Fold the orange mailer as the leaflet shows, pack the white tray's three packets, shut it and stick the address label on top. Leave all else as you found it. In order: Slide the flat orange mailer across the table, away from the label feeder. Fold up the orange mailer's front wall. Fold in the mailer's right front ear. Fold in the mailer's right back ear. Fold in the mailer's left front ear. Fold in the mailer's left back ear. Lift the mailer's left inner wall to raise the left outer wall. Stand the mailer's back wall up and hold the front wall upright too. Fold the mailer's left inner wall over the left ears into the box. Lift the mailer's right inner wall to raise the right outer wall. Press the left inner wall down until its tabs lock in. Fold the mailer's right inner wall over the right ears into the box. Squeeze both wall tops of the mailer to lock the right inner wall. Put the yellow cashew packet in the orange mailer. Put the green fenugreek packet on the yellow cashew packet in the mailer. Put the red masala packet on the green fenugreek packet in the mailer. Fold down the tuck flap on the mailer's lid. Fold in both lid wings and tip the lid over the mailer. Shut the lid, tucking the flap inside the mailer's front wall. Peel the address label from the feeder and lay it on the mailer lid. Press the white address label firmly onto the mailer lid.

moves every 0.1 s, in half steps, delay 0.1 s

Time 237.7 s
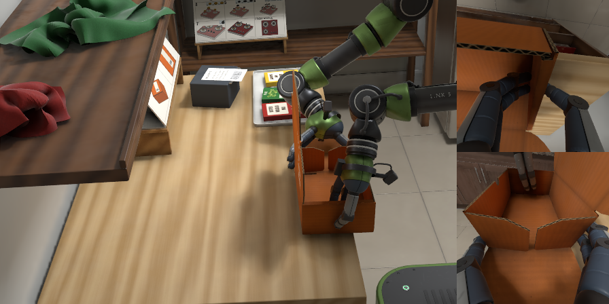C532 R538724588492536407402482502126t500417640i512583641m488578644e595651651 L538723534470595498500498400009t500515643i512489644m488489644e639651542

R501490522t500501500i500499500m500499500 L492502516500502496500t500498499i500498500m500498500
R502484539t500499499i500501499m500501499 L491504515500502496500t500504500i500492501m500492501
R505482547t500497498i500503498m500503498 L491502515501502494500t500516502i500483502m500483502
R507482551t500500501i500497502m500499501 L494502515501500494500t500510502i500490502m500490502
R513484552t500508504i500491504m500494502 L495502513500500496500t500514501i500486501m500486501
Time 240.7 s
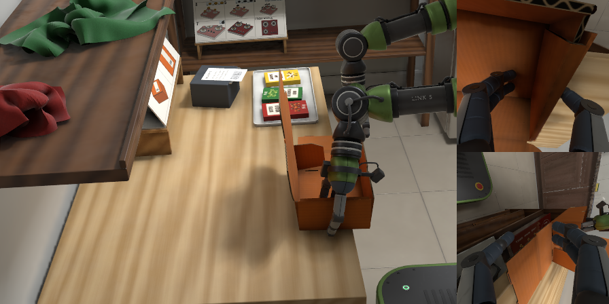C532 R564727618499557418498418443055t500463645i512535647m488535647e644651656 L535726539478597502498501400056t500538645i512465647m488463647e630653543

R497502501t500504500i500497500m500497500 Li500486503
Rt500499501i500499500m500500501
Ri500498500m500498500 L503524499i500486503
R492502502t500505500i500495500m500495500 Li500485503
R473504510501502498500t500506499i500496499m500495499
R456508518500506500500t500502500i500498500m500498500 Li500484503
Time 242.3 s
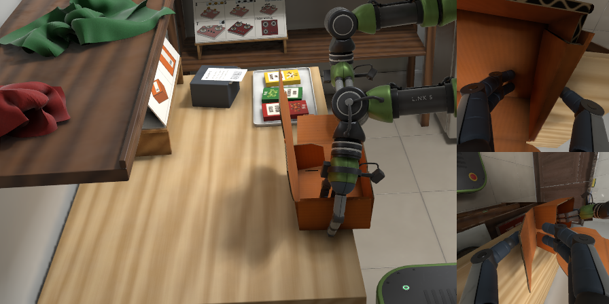C532 R554708616495558418497418442032t500474646i512523646m488522646e641651657 L535726539478597501498501400057t500538645i512464646m488463647e630653543

R472428425
R470440417 Li500481503
R468454409t500501500
R468468406t500502500 Li500480503
R469484407
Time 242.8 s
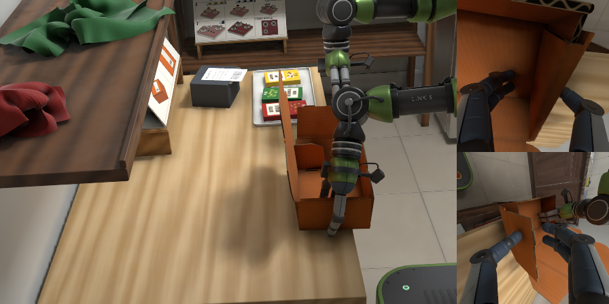C532 R548695598495558418497418443032t500474646i512523647m488523647e631653659 L535726539478597501498501400057t500538645i512464646m488463647e630653543

R471496413t500502500
R472506418500502500500t500502500
R478512431 Li500479502
R486510457
R492502490t500502499
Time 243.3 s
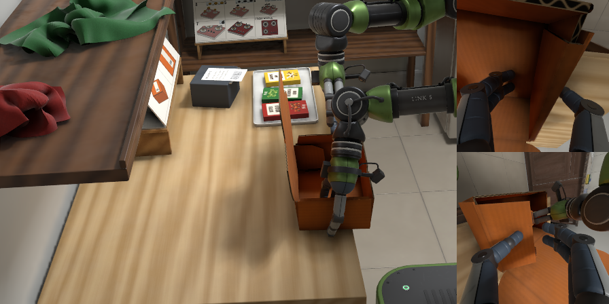C532 R543696581495558419496418442030t500476646i512523647m488523647e621654656 L535726539478598501498501400057t500538645i512464646m488463647e630653543

R492490533
R492482565 L503516502i500479502
R490482583t500499500 L506496501
R493488589t500498501 L512482503494500506500i500479502
R500494591 L520478502495506513500
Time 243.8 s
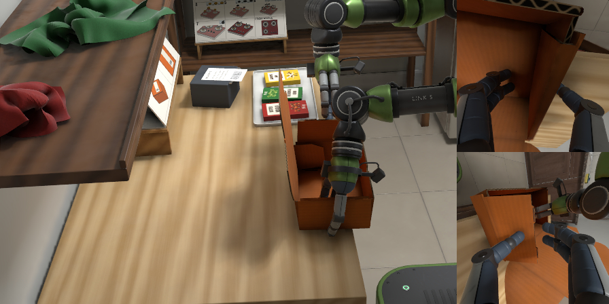C532 R541693594495557418496418443029t500477645i512523647m488523647e624654657 L536725539478597501498500400065t500538645i512447649m488463647e632653543

R507500590t500498501 L523480500496508519500t500496500i500498498m500505500
R512506589t500499500 L519488495498506515500i500504498
R511512588 L510494492t500495500i500507498m500505500
R508520588498500499500 L502498489t500495500i500510499m500505500
R506526587 L500500488t500490500i500512500m500505500
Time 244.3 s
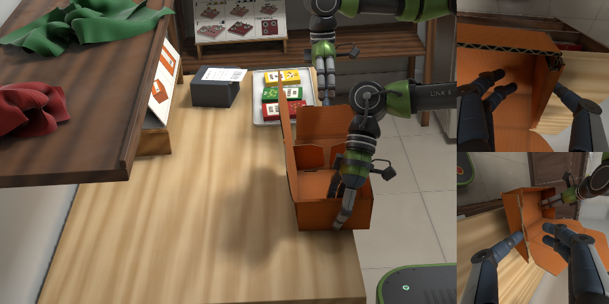C532 R542694614495557418496418443031t500475646i512523647m488523647e630653656 L538722538469595500495498400057t500533645i512450646m488468647e639651541

R506528587497500501500 L500502488t500495500i500513500m500505500
R509524575 L500500488t500491500i500512500m500510500
R506514548 L502500489t500495500i500512500m500510500
R505506519 L502500489t500489500i500512500m500512500
L502500489t500495500i500512500m500505500
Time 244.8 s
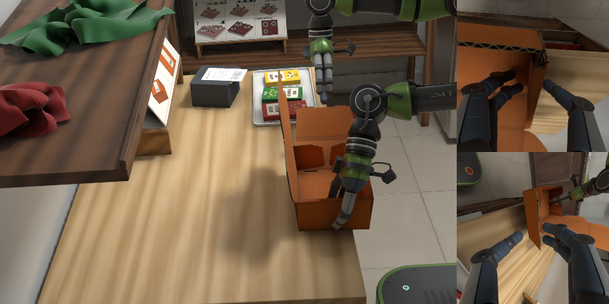C532 R543699628495556417497417445031t500475646i512523647m488523647e631653654 L538722535469595500495498400030t500522645i512468647m488480647e640651542

L502500489t500495500i500505500m500505500
L502500489t500495500i500505500m500501500
L502500489i500505500
Lt500495500
Lt500495500i500505500
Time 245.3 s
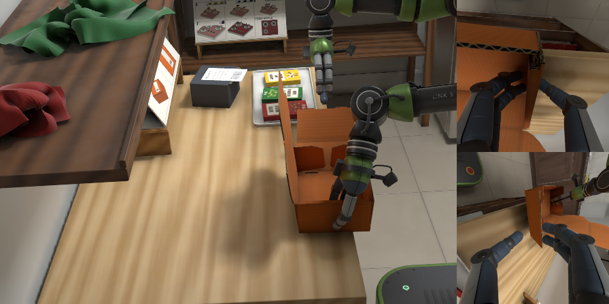C532 R543699628495556417497417444031t500475646i512523647m488523647e631653654 L538722533469595500495498400016t500514645i512478647m488483647e640651543

Lt500495500i500505500
Lt500495500i500505500
Lt500495500i500505500
Lt500496500i500505500
Lt500501500i500502500
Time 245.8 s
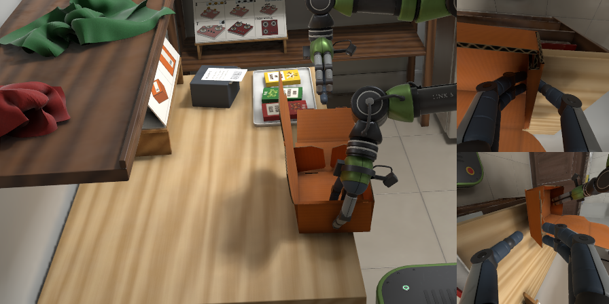C532 R543699628495556417497417444031t500475646i512523647m488523647e631653654 L538722533469595500495498400008t500508646i512483647m488483647e640651543

Lt500490495i500507497m500509497
Lt500479487i500516493m500518493
Lt500469479i500524488m500526488
L501498498t500471480
Lt500472481i500524489
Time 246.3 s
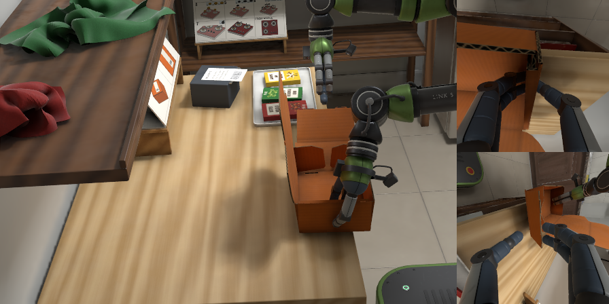C532 R543699628495556417497417444031t500475646i512523647m488523647e631653654 L538723533469595500495498400003t500505644i512485646m488485646e640651543

L502498501
hold
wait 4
R503500502
hold
hold
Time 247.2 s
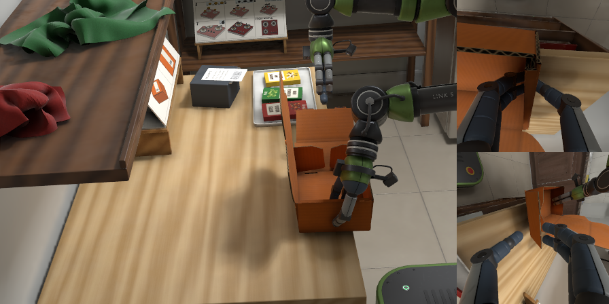C532 R543699628495556417497417444031t500475646i512523647m488523647e631653654 L538722533469595500495498400003t500505644i512485646m488485646e640651543

hold
R500530500
R496560495
R495578485
R494576471498500499500
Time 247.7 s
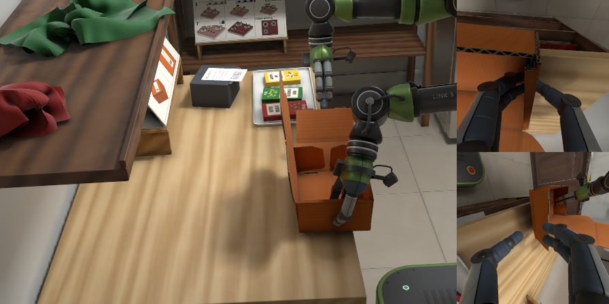C532 R542707627495556417497417444031t500475646i512523647m488523647e630653654 L538722533469595500495498400003t500505644i512485646m488485646e640651543

R496568456497500501500
R496556444
R498528441
R498498441 Lt500473482
R498474441
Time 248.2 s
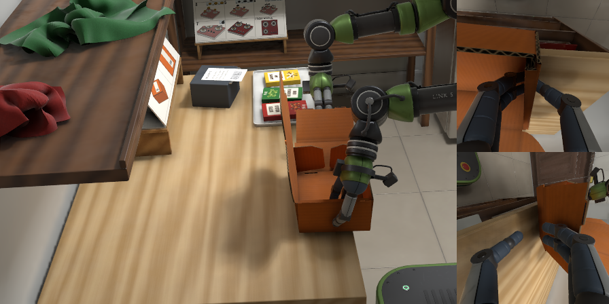C532 R541717615495555416497416445031t500475646i512523647m488523647e627654656 L538722533469595500495498400003t500505644i512485646m488485646e640651543

R497464438502500501500
R498460436
R497462435503500499500
R496474432504500500500
R495488430507500500500
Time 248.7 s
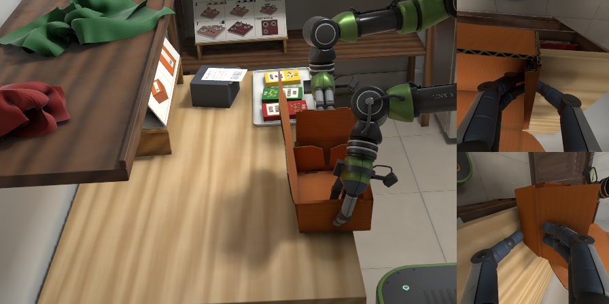C532 R540710601495557418497418443030t500475646i512523646m488523647e626654657 L538722533469595500495498400003t500505644i512485646m488485646e640651543

R496498432519500500500
R498504441532500498500
R499506455546500497500m500501500
R499506467556500496500i500503501
R498506476561500495500i500504501m500503501
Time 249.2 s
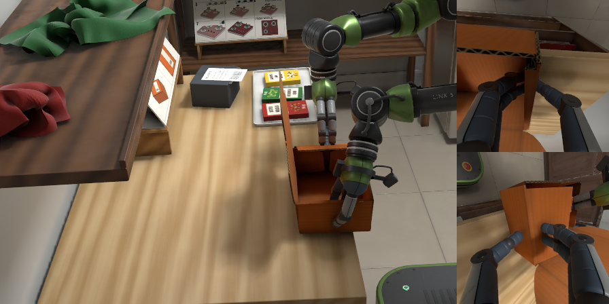C532 R540711589496576435496435424030t500475646i512522646m488522646e617654654 L538723533469595500495498400003t500506644i512486646m488486646e640651543

R500506481563500496500
R501512487562500497500i500502501
R502522489557500499500i500500501
R501532494543500498500i500499500
R502542497533500496500
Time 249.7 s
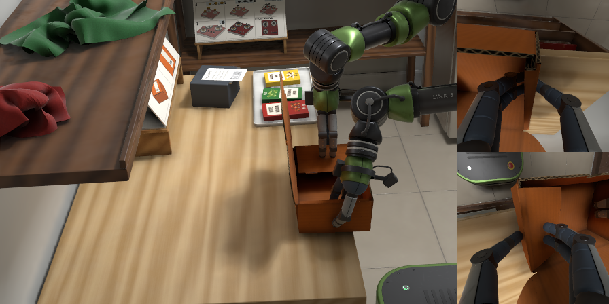C532 R539715587497596473495473404033t500475646i512525647m488524647e604652642 L538723533469595500495498400003t500506644i512486646m488486646e640651543

R502548501521500496500t500501500m500499500
R503548502515500498500t500506498i500495499m500496499
R503536507m500495499
R504520509503500499500i500495499m500495499
R503508514498500499500t500505499i500495499m500495499
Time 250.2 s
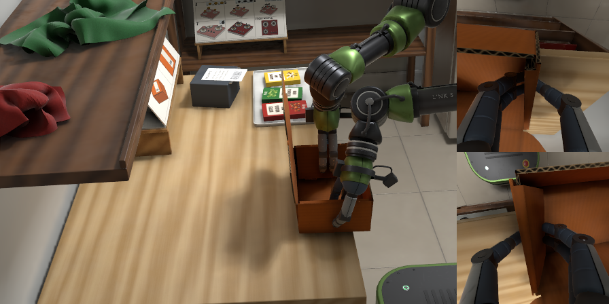C532 R539723587499599484494484401026t500479644i512522646m488522646e601650637 L538722533469595500495498400003t500506644i512486646m488486646e640651543

R503504514t500505499i500495499m500495499
R502504515496500500500t500505499i500494499m500494499
R503504514t500506499i500493499 Lt500474483i500524488m500524488
R502504513497500501500i500492498m500492498
R503504511t500505498i500490497m500490497
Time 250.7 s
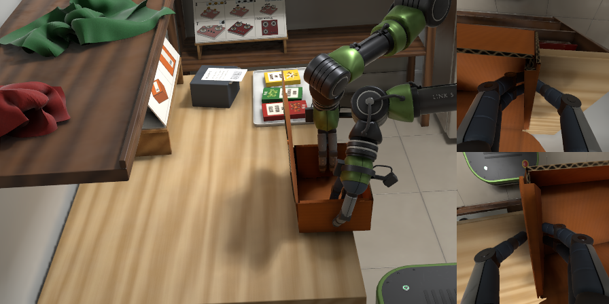C532 R539724589499598481494481402021t500484644i512522647m488522646e602651639 L538722533469595500495499400003t500505644i512485646m488485646e640651543

R504504509497500501500t500505498i500489496
R502504508t500505498i500488496m500488496
Rt500506498i500487496
R503504507498500499500t500507498m500487496
Rt500507497i500486496
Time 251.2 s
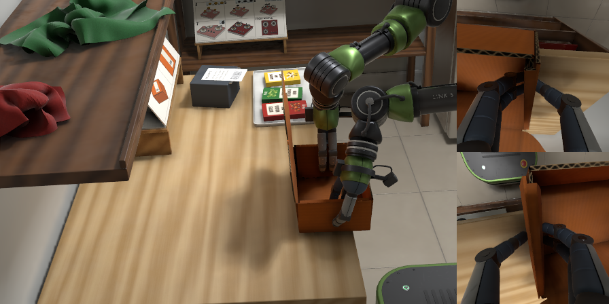C532 R539724589499598479495479402020t500484643i512521646m488521646e603651640 L538722534469595500495499400003t500505644i512485646m488485646e640651543

Rt500508497m500486496
Rt500509496i500485495m500485495
Ri500484495
Rt500510496m500484495
Rt500511496i500483494m500483494
hold
Rt500512495i500482494m500482494
hold
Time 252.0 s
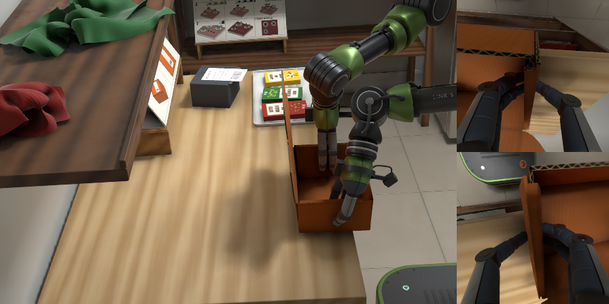C532 R539724589499598479495479402019t500485643i512521646m488521646e603651640 L538722534469595500495499400003t500505644i512485646m488485646e640651543

Rt500514494i500481493m500481493
hold
Rt500515494i500480493m500480493
hold
Rt500516493i500479492m500479492
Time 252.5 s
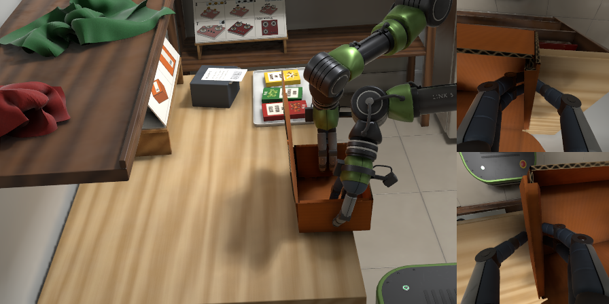C532 R539724589499598479495479402018t500485643i512521646m488521646e603651640 L538722534469595500495499400003t500505644i512485646m488485646e640651543

hold
Rt500518492i500478491m500478491
hold
Rt500519491i500477491m500477491
hold
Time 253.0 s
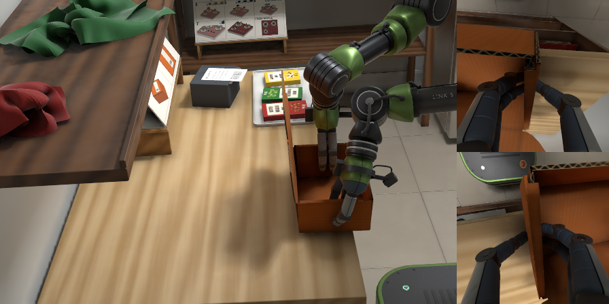C532 R539724589499598479495479402014t500487642i512517645m488517645e603651640 L538722533469595500495499400003t500505644i512485646m488485646e640651543

Rt500521490i500479492m500480492
Rt500521490m500482493
Rt500520489i500483493 Lt500474484m500525487
Rt500521489i500482492m500482493
Ri500481492
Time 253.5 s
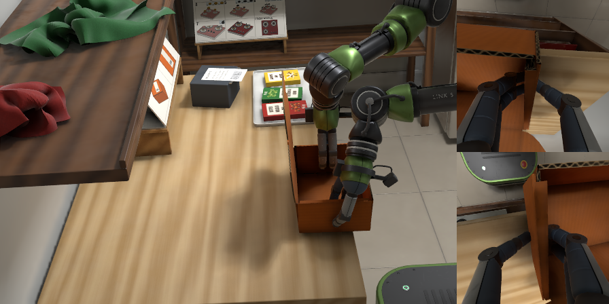C532 R540724590499598479495479402004t500490641i512511644m488511643e603651641 L538722533469595500495498400003t500506644i512486646m488486646e640651543

Rm500481492
Rt500522488
hold
hold
R482500534 L485498533
R463500566 L466498566
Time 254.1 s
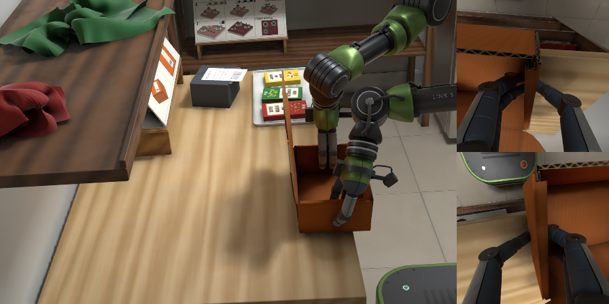C532 R539724590499598479495479402003t500490642i512511644m488511644e603651641 L538722533469595500495498400003t500506644i512486646m488486646e639651543

R449500593 L453498591500498500500
R446498598500498500500 L449498598
R448498599 L451498599
R449498598 L452498597500498500500
R450498596502498501500 L453498595
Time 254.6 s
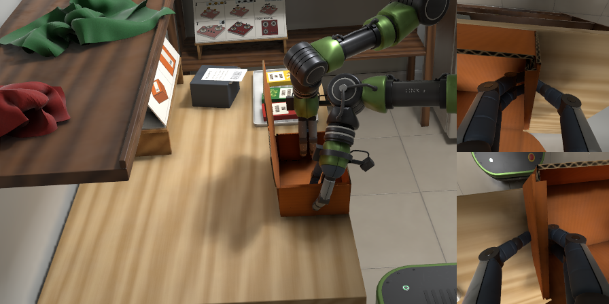C532 R528724609500598479495479402003t500491642i512511644m488511644e601652646 L527723553469595499496498400003t500506644i512485646m488486646e623654543

R451498590 L456496590
R467498564 L469496563
L486498531
hold
hold
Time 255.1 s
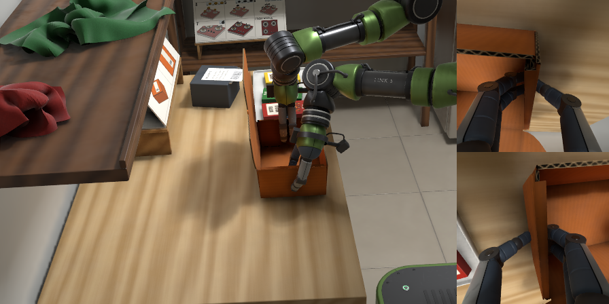C532 R519724624500598479496479402003t500491642i512511644m488511644e599651648 L519722567469595499496498400003t500506644i512486646m488486646e613654547

hold
hold
hold
L500500500i500525487
hold
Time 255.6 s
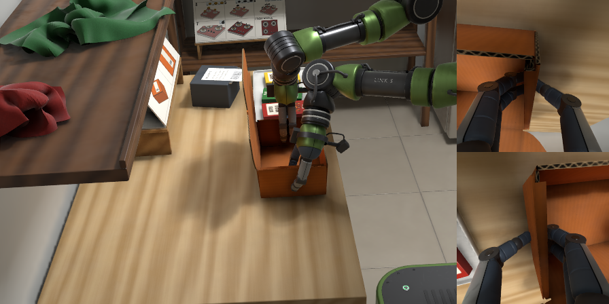C532 R520724624499598479496479402003t500490642i512511644m488511644e599651648 L520722567469595499496498400003t500506644i512486646m488486646e613654547

hold
L501498498
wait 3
Rt500519490i500483492m500483492 L502498501t500487494i500513495m500513495
Rt500514494i500487495m500487495 Lt500501500i500501500m500501500
Rt500505498i500496498m500496498 L502498504t500501500i500499500m500499500
Rt500499500i500501500m500501500
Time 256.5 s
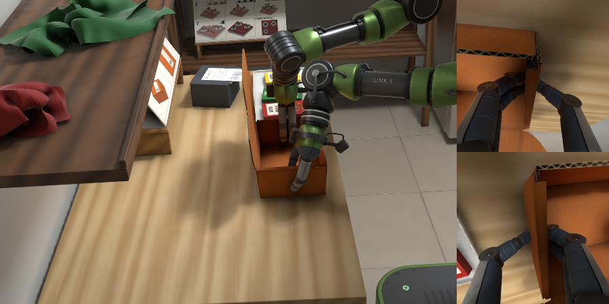C532 R520724624499598479496479402004t500490643i512511644m488511644e599651648 L519722567469595499496498400007t500508645i512484646m488484646e613654547

Rt500498500i500502500m500502500 L502500504t500500499i500499499m500499499
R500496500t500497500i500503500m500503500 L501494503t500501499i500498499m500498499
R500474500t500497500i500504500m500504500 L498468503t500514500i500490500m500490500
R498448499t500493501i500506501m500506501 L495442501503500499500t500517500i500491501m500491501
R499432502497500501500t500492502i500506501m500506501 L494432499508500491500t500514501i500494501m500494501
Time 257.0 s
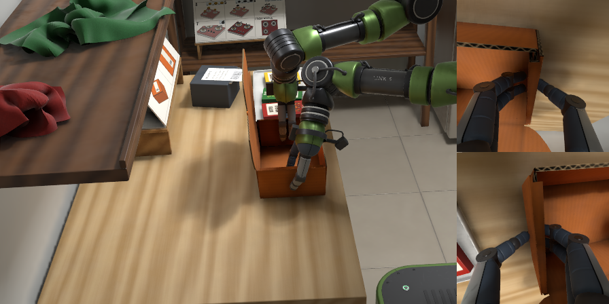C532 R519720624499598479496479402014t500485643i512516645m488516645e599651648 L519718568469595500496499400024t500519645i512477646m488477646e613654547

R499430502i500505501m500505501 L493440496515502483500t500505501i500500501m500500501
R501436505491498499500t500496502i500504501m500504501 L494456494524502472500i500503500m500502500
R501446510488498500500t500498501 L493468491529504466500
R501470522488498500500 L494476490532504461500t500499500
R503494530t500499500 L494478490531506463500
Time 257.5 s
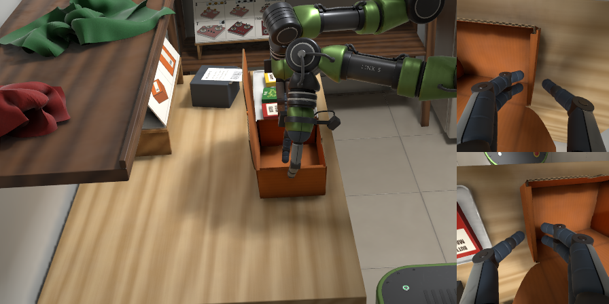C532 R519707625499596473497473404027t500478645i512521646m488522646e601652650 L518708567489598518496517402029t500524646i512478646m488477647e607653548

R503516525 L498490480523504474500
R503526514 L500504472
R502522504 L503518476
L504526486
Rm500500501 L503522495
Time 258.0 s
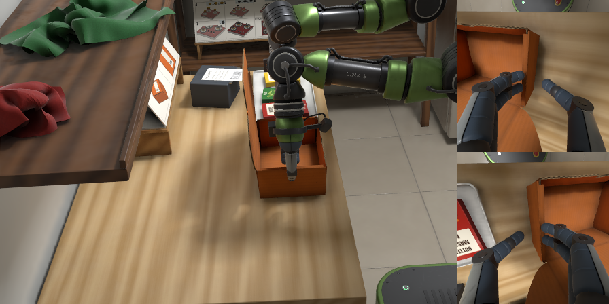C532 R519710629499596472498472404028t500477645i512522646m488522646e602652651 L518710563501596528497528404029t500523646i512478646m488477647e602653548

Ri500500501 L498512499
hold
Li500500501m500501501
Ri500500501 Lm500502501
hold
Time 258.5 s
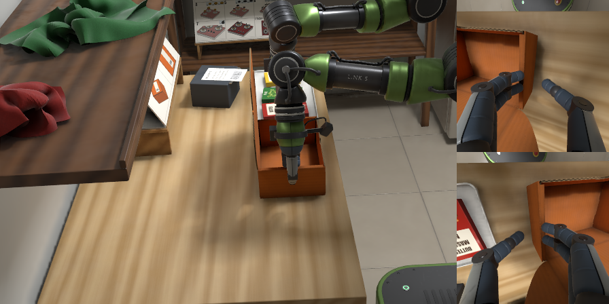C532 R519710629499596472498472404028t500477645i512522646m488522646e602652651 L518710562501596528496528404029t500523646i512477646m488477646e602653548

L502510501i500501501
R500510500 L501512503
R500516500 L501518503
R502524501m500499501 L502524501i500501501m500503501
R502530501i500499501 L502532501
R502534501 L500536500
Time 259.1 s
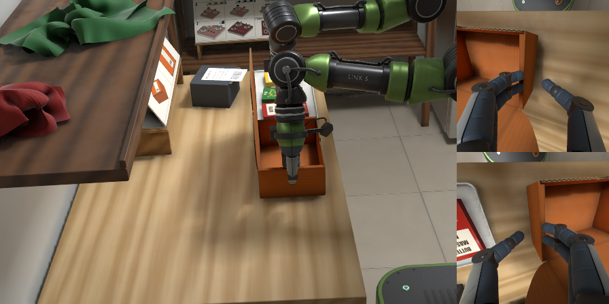C532 R519711629499596471498471404029t500477645i512523646m488523646e602652651 L518710563500596529496529404029t500523646i512477646m488477647e602652548

R502534501m500498501 L502538501m500503500
hold
Ri500498502 L502536501i500502502m500504501
R500530500 L502532501
R500518500 L502520501i500503502m500505501
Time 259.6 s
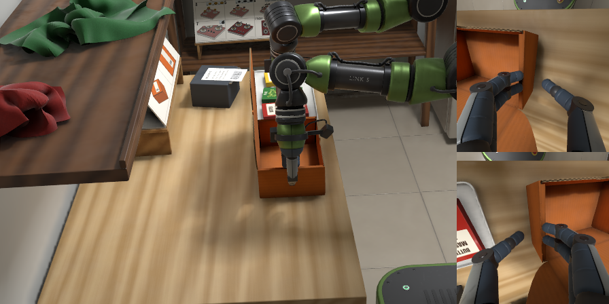C532 R519711629498595470498470405029t500477645i512523646m488523646e602652651 L517711563500595531496531405030t500523646i512477646m488476646e602652548

R501506498i500497502m500497501 L502508501i500503502
R501504498i500497502m500497501 L502506501
R501504498m500497501 Li500503502m500506500
Li500503501
hold
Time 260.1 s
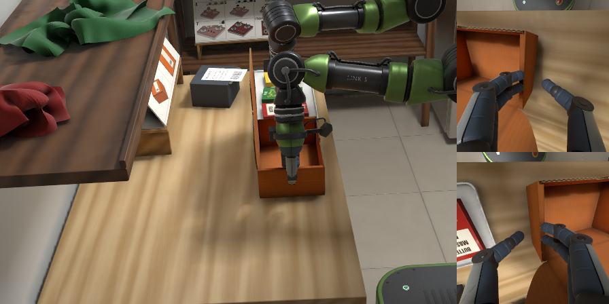C532 R519710629499596471498471404027t500477645i512521647m488522647e602652651 L517710563501596529497529404028t500523646i512478647m488478647e602653548

hold
L502502501
Ri500499500 L503496502i500501500m500504499
Rm500499499 L502494504
L501496505m500502499
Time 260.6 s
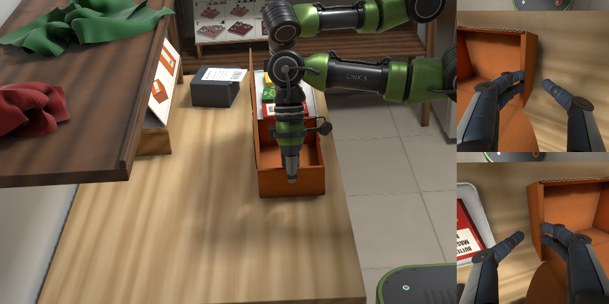C532 R519710629499596472498472404027t500477645i512521647m488521647e602652651 L517710563501596528497528404026t500523646i512479648m488481647e602653548

Ri500500499 L500504504i500499499m500498499
L501514503m500497500
L502520501i500498499m500496500
L502524501
Ri500500501m500499500 L503530499m500497501
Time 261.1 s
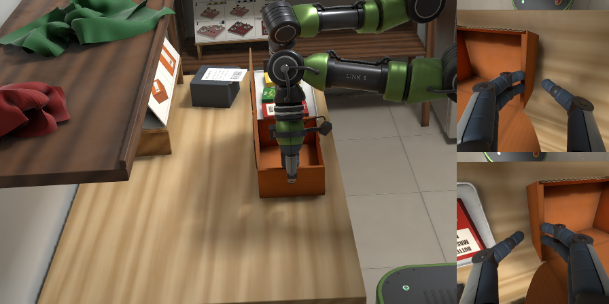C532 R519710629499596472498472404027t500477645i512521646m488522647e602652650 L517710563500596528497528404028t500523646i512478646m488480645e602653548

Rm500499500 L503536499i500500501
Rm500499500 Lm500497503
Rm500500499 L502534501
Rm500501500 Li500502503m500498504
Rm500501500 L503532502
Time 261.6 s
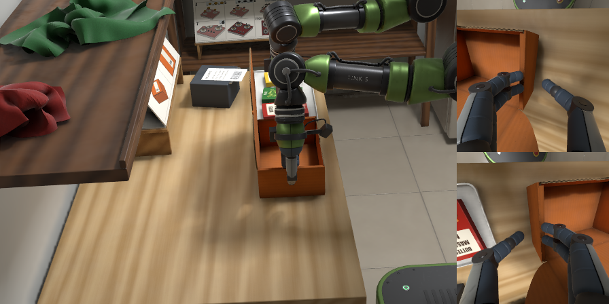C532 R519710629499596472498472404028t500477645i512522647m488522646e602652650 L517711563500595530496530405029t500523646i512477645m488478644e602652548

Ri500501500 L503518502
L503508502i500502503m500497504
L502506504m500497504
Li500502502
Rm500500501 L502508504m500496503
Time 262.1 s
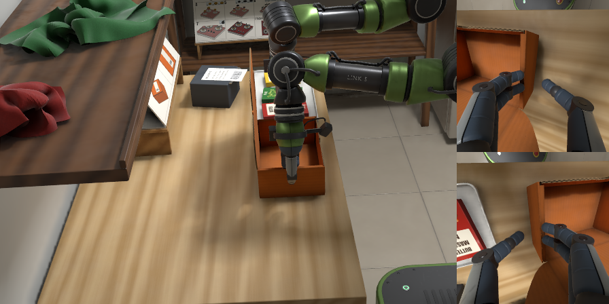C532 R519710629499596472498472404028t500477645i512522646m488522646e602652651 L517710563501596529497529404028t500523646i512478647m488480647e602653548

hold
Ri500499500 Li500501500m500495502
R500502500 L502506501m500494502
R500482500 L502480501m500494501
R501460505504500500500t500495500i500504500m500505500 L507452500499500502500t500501500i500498499m500492501
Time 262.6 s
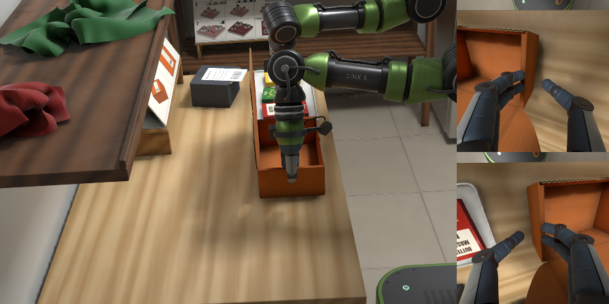C532 R519710629499596472498472404028t500477645i512522646m488522647e602652651 L517709563501596528497528404029t500523646i512479648m488476649e602653548

R504446528516500500500i500505500 L537442489502500520500t500504500i500494499m500495498
R509448559532500501500t500496500i500504500m500504500 L577452476508500537500t500502500i500497499m500501498
R513464592540498499500t500494500i500507500m500506500 L604464466511500551500t500505500i500494499m500499498
R512480617540496499500t500496500i500504500m500504500 L605468465513500552500
R508498635529496499500t500491500i500509500m500509500 L573478476510500538500i500497500
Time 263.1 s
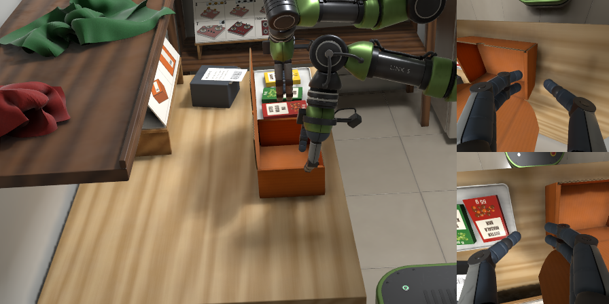C532 R520701644500600493499493400043t500470645i512529647m488529647e603652651 L531699558476591533489531406038t500528646i512473646m488473647e631653543

R500510644t500496500i500504500m500504500
R497520650507498500500t500490500i500510500m500510500
R497522650503496499500t500497500i500504500m500504500 L499502502
R500522649t500489500i500511500m500511500
R502520645502496501500t500497500i500504500m500504500
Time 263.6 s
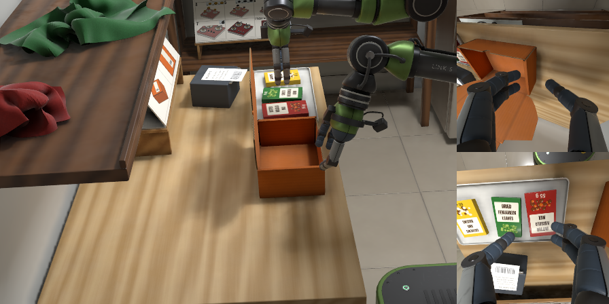C532 R519704676501600499501499400061t500460645i512538647m488538647e605653656 L535698557468588535486532406040t500529646i512472647m488472647e640651542

R504518645t500489500i500511500m500511500
R502518645501496503500
R501520647
R499520639502496501500
R498514597502498501500i500501500
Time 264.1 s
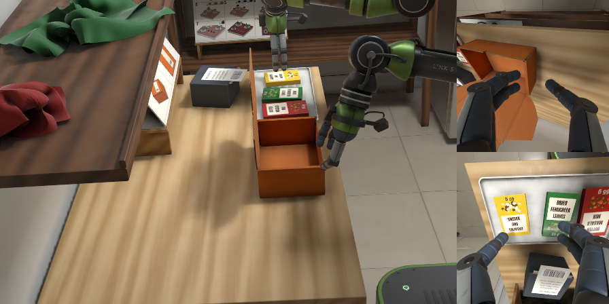C532 R519708709500600499504499400082t500450645i512549647m488549647e601652662 L535698557468588535486532406040t500529646i512472647m488472647e640651542

R499506548
hold
R503498499
hold
hold
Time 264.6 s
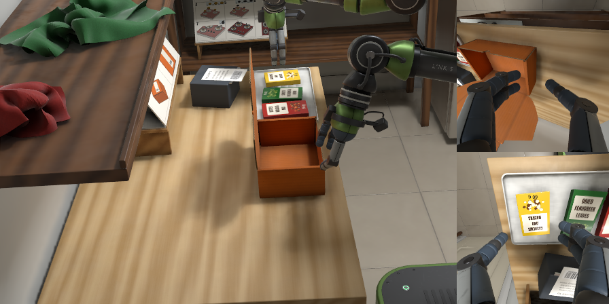C532 R519709715500600500504500400082t500450645i512549647m488549647e599651664 L535698557468588535486532406040t500529646i512472647m488472647e640651542

hold
R513510494t500503500i500498500m500499500
R524516491t500506500i500495500m500496500
R524516491t500502500i500498500m500499500
R515506495t500499500i500501500
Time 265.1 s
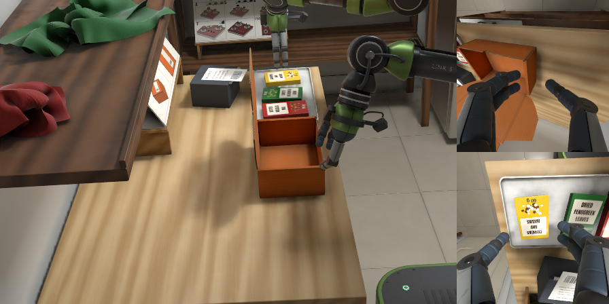C532 R522712714500600500504500400076t500454645i512546647m488547647e602652663 L535698557468588535486532406040t500529646i512472647m488472647e640651542

Ri500502500
hold
hold
R500524500507498500500t500499500i500501500m500501500
R501546498513498501500
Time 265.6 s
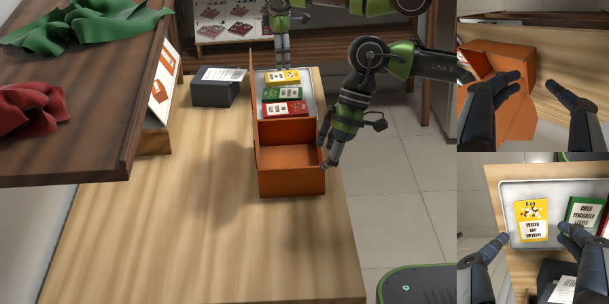C532 R522713714500600501504501400079t500451645i512548647m488548647e603652662 L535698557468588535486532406040t500529646i512472647m488472647e640651542

R504556498513498501500
R503550499
R503544499
R500540500
R501528498
